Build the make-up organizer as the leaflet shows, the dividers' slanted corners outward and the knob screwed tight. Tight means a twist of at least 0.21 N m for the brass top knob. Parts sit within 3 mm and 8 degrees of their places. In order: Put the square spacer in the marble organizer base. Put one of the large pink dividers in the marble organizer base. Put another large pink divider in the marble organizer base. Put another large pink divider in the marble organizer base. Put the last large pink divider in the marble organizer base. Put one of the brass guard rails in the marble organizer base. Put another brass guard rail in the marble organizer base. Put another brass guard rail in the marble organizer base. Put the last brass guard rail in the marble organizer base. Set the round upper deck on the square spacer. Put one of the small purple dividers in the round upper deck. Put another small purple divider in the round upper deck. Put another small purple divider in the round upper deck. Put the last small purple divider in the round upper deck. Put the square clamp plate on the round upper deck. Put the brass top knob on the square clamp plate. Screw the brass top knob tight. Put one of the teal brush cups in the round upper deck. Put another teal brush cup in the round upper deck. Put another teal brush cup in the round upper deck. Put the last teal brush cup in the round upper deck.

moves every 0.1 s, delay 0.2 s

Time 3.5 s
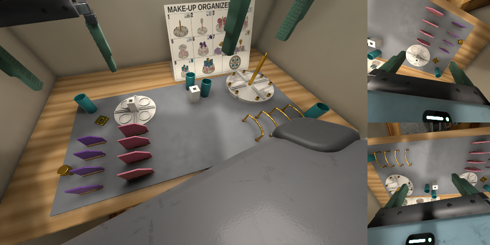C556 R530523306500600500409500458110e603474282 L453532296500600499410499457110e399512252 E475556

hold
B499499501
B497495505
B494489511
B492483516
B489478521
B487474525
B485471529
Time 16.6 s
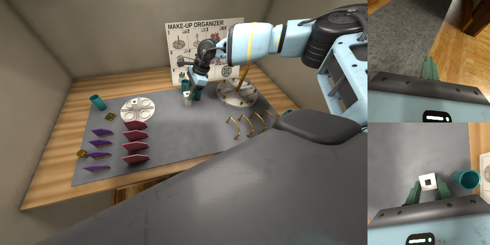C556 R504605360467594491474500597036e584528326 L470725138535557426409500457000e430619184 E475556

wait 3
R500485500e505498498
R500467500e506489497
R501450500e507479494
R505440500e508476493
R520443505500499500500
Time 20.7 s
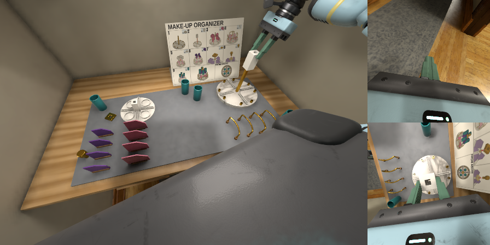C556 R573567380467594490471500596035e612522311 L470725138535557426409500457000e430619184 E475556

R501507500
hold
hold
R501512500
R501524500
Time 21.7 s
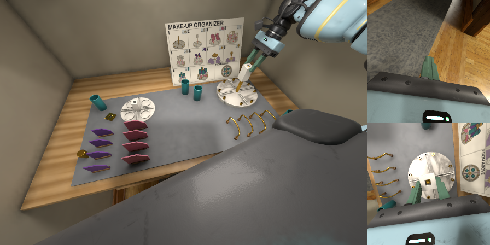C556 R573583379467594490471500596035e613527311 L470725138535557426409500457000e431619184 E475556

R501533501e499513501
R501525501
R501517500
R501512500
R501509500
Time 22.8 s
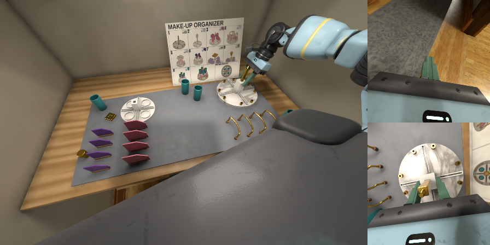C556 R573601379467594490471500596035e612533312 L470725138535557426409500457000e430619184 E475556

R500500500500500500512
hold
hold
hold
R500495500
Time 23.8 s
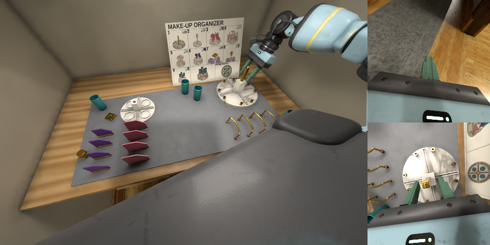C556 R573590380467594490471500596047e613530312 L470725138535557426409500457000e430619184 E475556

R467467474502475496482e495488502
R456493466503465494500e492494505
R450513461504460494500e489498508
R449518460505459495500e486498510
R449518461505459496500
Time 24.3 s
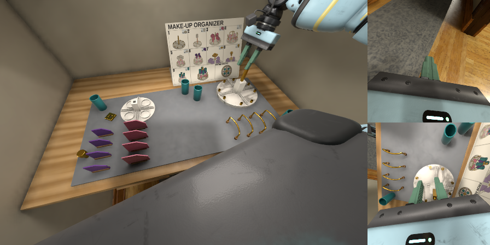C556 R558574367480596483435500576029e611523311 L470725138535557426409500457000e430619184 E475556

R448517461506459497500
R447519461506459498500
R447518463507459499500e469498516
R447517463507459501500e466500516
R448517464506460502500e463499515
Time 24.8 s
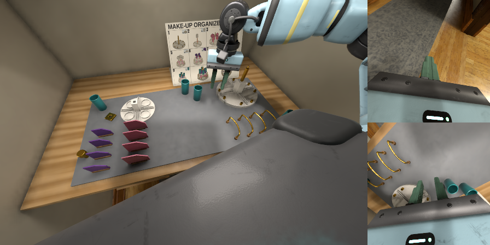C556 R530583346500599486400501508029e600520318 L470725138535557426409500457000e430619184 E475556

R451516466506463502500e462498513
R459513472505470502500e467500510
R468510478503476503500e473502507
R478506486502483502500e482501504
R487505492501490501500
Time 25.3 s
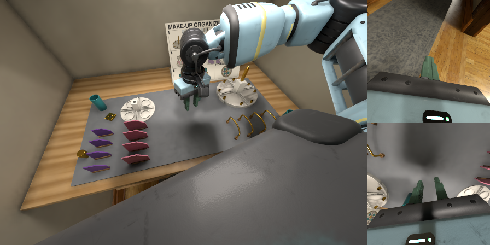C556 R505591329502600498417501444029e580519325 L470725138535557426409500457000e430619184 E475556

R494502496
hold
hold
hold
B500499502
B500495512
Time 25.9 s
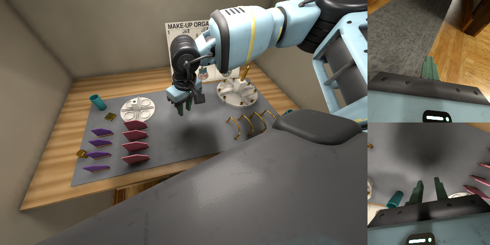C556 R500593325501600500425500434029e574519326 L470725138535557426409500458000e430619184 E475556

B500490528
B500484544
B501479557
B501476565
B501475568
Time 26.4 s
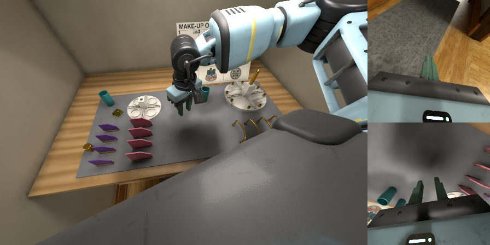C556 R500593325501600500425500434029e576519325 L470725138535557426410500457000e428619185 E475556

B501475568
B501477564
B500481554
B500486541
B500491526
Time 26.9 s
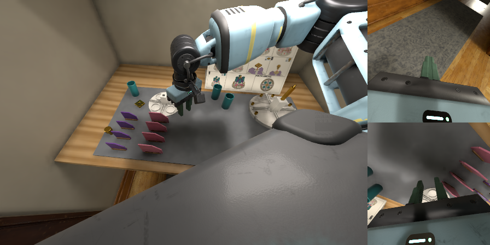C556 R500593325501600499425500434029e576519325 L470724138535557426409500458000e428619185 E475556

hold
hold
hold
hold
hold
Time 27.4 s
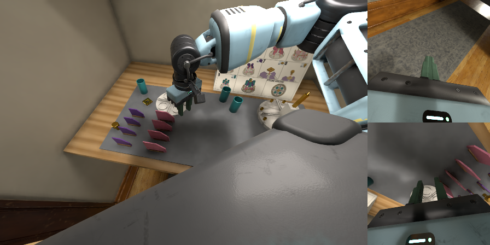C556 R500593325501600500425500434029e575519327 L470725138535557426409500458000e430619184 E475556

R502500500
R513497497500501500500
R527495494500502500500
R543492491500503500500
R555489489500504500500e557502481
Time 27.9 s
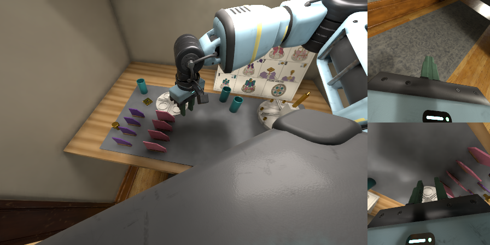C556 R504592324501600500424500435029e577519326 L470725138535557426409500458000e430619184 E475556

R560488488500505500500e564506474
R560489487500505500500e564510468
R555490488500504500500e555514466
R547491490500504499500
R536493493500503499500
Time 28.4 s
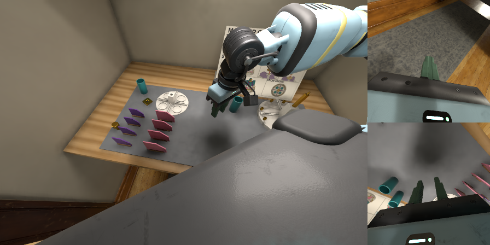C556 R533586318499600500419499441029e607521314 L470724138535557426409500458000e429619184 E475556

R524496496
R512498498
hold
hold
hold
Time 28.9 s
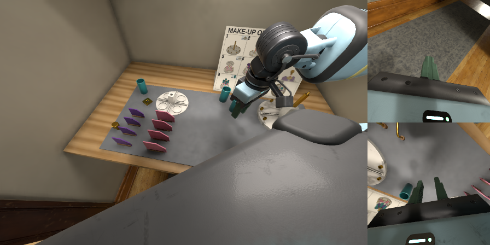C556 R547583315500600500417500444029e623527302 L470724138535557426409500458000e429619184 E475556

R500500500500501500500
hold
R501500501
R502500501
R503500502500501500500
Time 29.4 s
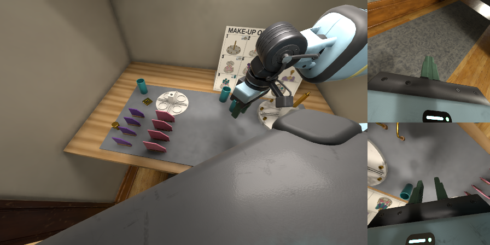C556 R547583315500600500417500445029e623527302 L470724138535557426409500457000e429619184 E475556

R504500502500502500500
R505500502500502500500
R505499503500502500500e504497495
R506499503500503501500e505497493
R507499503500503501500e505501493
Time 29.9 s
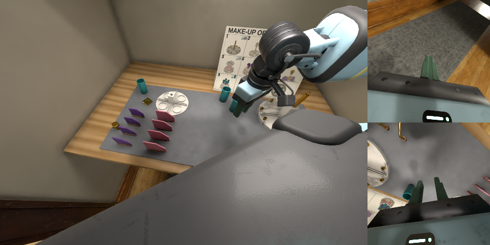C556 R549583316500600500415500447029e624528300 L470724138535557426409500458000e429619184 E475556

R508500503500503501500e505504493
R508501503500503501500e506503492
R508501503500503501500e508503491
R508501503499503502500e506504491
R508501503499504502500e507506491
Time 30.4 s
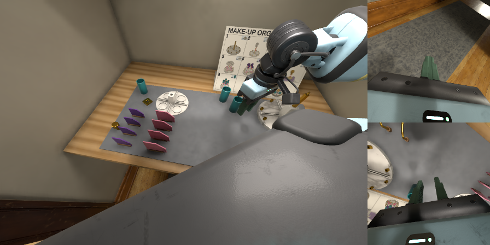C556 R553583318498600500413498452029e627528296 L470724138535557426409500457000e430619184 E475556

R507501503499504503500e507508490
R507502503499504503500e506508490
R506503502499503503500e506510491
R504504502499503504500e506512493
R503504502498503505500
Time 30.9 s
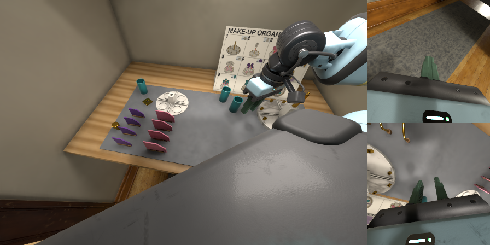C556 R557584320493600498410493458029e631532291 L470725138535557426409500458000e430619184 E475556

R501504501498502505500
R499505501498502505500e503516494 Le499500500
R497506500498501506500e501519496
R493506501497500507500e502523496
R491507500497500507500e499522499
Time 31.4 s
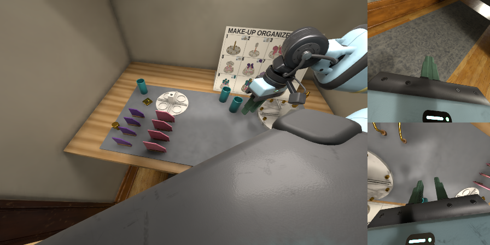C556 R558586320484599496409484462029e634538287 L470725138535557426409500457000e430619184 E475556

R489506500498499507500e496521501
R486507499498498507500e496521502
R483505499498497507500e494520505
R480505499497496507500e491522508
R478504499498495507500e490520509
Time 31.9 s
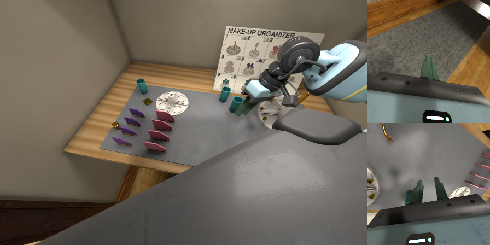C556 R551590320471595490413470461029e633550287 L470724138535557426409500457000e430619184 E475556

R476503498498494507500e488518511
R474502497498493507500e486516513
R472500497499492506500e485515515
R472499496500491505500e483512517
R471499495500491505500e481509518
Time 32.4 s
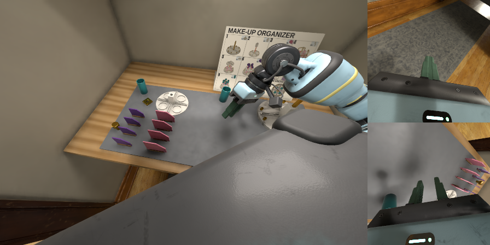C556 R539592319461590483422457454029e627560293 L470725138535557426409500457000e430619184 E475556

R471498495500490505500e480506519
R471496495501489504500e479504520
R471495494502489503500e477501521
R472495493502489502500e477498521
R474496493503489501500e477496520
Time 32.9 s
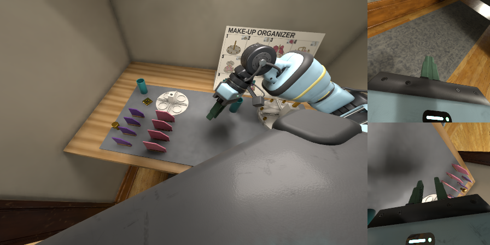C556 R523590316458587475436452440029e616565303 L470724138535557426409500458000e429619184 E475556

R476495493503489500500e477492520
R477495493504489499500e477488520
R479496493504489498500e477487519
R481496493505489498500e478485517
R483496494505490497500e479483516
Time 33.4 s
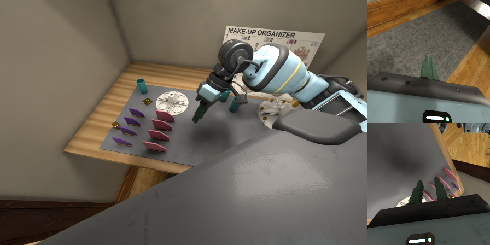C556 R509588312464589472450456425029e604562314 L470724138535557426409500457000e430619184 E475556

R485496495505490497500e480482514
R487496496506491496500e480480513
R490497498506492496500e482479511
R492498499506492495500e483478510
R493498499506493495500e483478508
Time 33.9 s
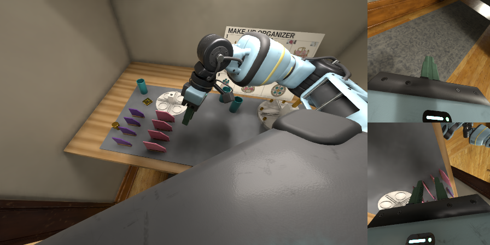C556 R501586310474594476463467413029e592553322 L470725138535557426410500457000e430619184 E475556

R494498500507493495500e484478507
R496498502507494495500e486478506
R497498503506495495500e487478504
R498497503506496495500e489480503
R499498504506496496500e491482502
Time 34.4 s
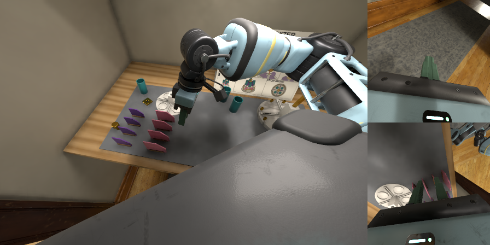C556 R498585310486598485472481406029e583540327 L470724138535557426409500458000e429619184 E475556

R500499504505496496500e490482501
R500497504505497496500e492484501
R501498504504498496500e492485500 Le501500500
R501499504504498496500e493487500
R501498504504498497500e494486499
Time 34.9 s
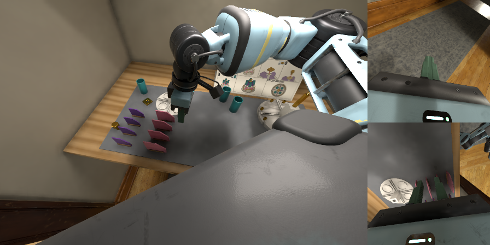C556 R498584312494600494478493403029e577530328 L470724138535557426409500457000e429618184 E475556

R501500503503499498500e495490499
R501498503502499498500
R501499502
R500500502501500499500
R500500501
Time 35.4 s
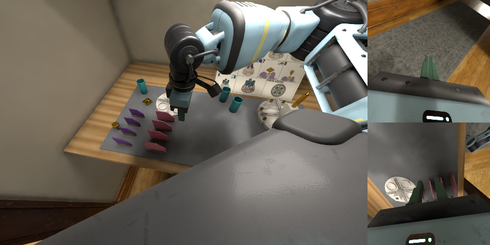C556 R498584314500600499480499402029e575525328 L470725138535557426409500457000e430619184 E475556

hold
hold
R492495498
R482493495500499500500e481493502
R468504490e466497503
R458518487500499500500e455506503
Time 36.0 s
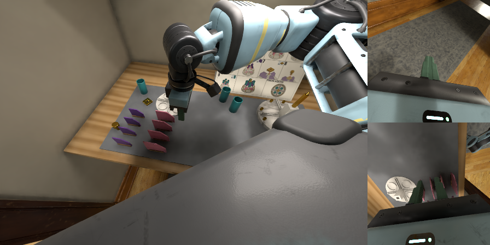C556 R497583314500600500480500402029e573524328 L470725138535557426409500458000e430619184 E475556

R457526487500499500500e453511501
R463526490
R476524494
R488521497
R495513499
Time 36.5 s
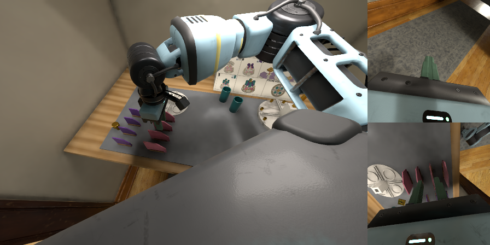C556 R478591308500600500482500402029e552527328 L470725138535557426409500458000e430619184 E475556

R499508499
R500504500
hold
hold
hold
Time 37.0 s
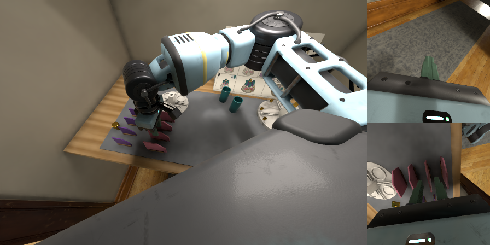C556 R474598307500600500482500402029e548531328 L470725138535557426409500457000e430619184 E475556

hold
R500510501500499500500
R499521501
R499523501
R499518500
R500510499
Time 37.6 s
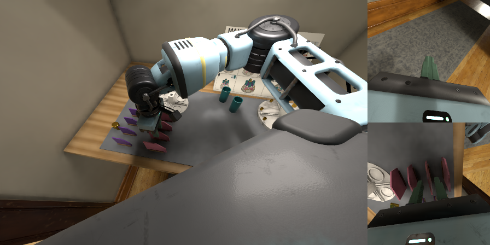C556 R474603307500600500483500402029e547534328 L470725138535557426409500457000e430619184 E475556

R500503500
hold
R500500500500500500471
hold
hold
